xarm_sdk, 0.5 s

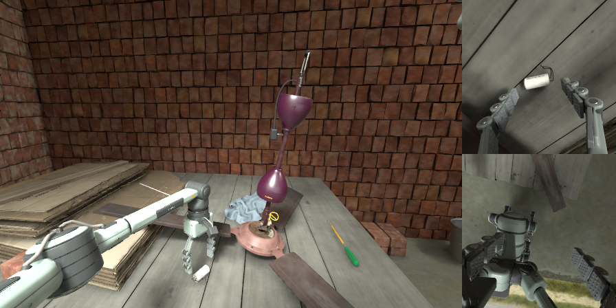R 356 -215 615, 0 0 -100, 0 -100 0, 116. L 726 185 68, 0 0 -100, -85 52 0, 82. Camera 161 12 554, 97 12 -22, 13 -99 0
right.set_servo_cartesian([355.8, -215.3, 614.7, -179.9, -0.1, -0.1])
right.set_gripper_position(850)
left.set_servo_cartesian([725.6, 185.4, 67.6, 179.9, -0.1, -121.4])
left.set_gripper_position(601)

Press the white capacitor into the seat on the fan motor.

left.set_servo_cartesian([725.8, 185.2, 33.2, 179.9, 0.0, -121.4])
